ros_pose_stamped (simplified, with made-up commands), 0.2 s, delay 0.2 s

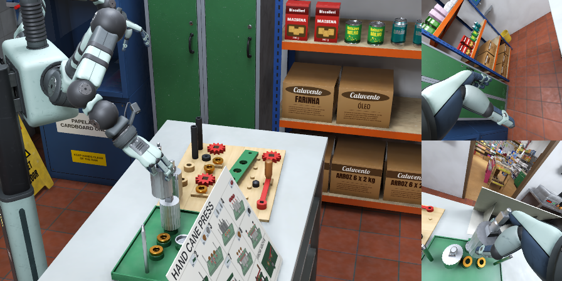R 158 -639 246, 37 14 -92, 33 -95 -1, 46, tips 13 10 105, 20 68 105, 5 68 105, -9 36 47. L 489 274 247, 0 0 -100, -100 0 0, 81, tips 13 10 103, 18 -89 104, 3 -89 105, -11 -90 102. Base. Camera -357 -1832 1013, 43 77 -47, 87 -50 -3
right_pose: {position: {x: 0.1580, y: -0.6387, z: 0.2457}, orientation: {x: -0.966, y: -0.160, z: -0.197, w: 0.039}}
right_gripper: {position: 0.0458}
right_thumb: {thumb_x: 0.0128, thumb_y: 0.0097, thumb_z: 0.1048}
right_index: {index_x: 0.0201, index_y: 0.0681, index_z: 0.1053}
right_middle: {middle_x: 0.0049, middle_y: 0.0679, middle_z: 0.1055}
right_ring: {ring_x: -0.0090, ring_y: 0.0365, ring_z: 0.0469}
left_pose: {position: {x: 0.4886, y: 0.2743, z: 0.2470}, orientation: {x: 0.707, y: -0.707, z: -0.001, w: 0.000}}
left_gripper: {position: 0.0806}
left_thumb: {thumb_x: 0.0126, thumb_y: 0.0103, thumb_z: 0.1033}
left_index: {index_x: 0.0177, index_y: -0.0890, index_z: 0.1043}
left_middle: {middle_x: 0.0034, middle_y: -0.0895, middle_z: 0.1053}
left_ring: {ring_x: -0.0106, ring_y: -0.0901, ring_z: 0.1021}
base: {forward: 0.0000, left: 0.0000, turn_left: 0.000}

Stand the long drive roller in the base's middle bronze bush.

right_pose: {position: {x: 0.1489, y: -0.6393, z: 0.2048}, orientation: {x: -0.969, y: -0.147, z: -0.197, w: 0.038}}
right_gripper: {position: 0.0308}
right_thumb: {thumb_x: 0.0190, thumb_y: 0.0558, thumb_z: 0.0866}
right_index: {index_x: 0.0182, index_y: 0.0437, index_z: 0.0993}
right_middle: {middle_x: 0.0046, middle_y: 0.0436, middle_z: 0.0970}
right_ring: {ring_x: -0.0090, ring_y: 0.0366, ring_z: 0.0469}
left_pose: {position: {x: 0.4895, y: 0.2746, z: 0.2464}, orientation: {x: 0.707, y: -0.707, z: -0.001, w: 0.000}}
base: {forward: 0.0000, left: -0.0001, turn_left: 0.000}
